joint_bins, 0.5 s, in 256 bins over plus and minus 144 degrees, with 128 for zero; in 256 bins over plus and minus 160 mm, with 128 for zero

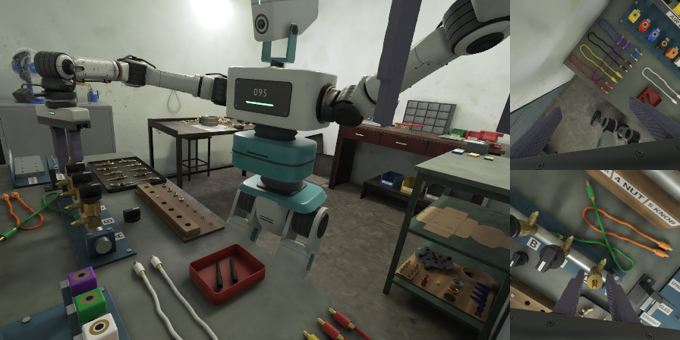R joints 101 43 -100 74 -82 90 -164, 556 -306 936, 0 0 -100, 24 -97 0, 40. L joints 145 49 -131 60 117 -110 40, 464 464 1175, 0 0 -100, 59 -81 0, 128. Torso joints 327. Base. Camera 811 461 1195, -78 -54 -32, -59 81 8

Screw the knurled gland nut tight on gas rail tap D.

129 128 126 128 129 127 171 0 128 128 128 128 128 128 128 255 129 128 128 128
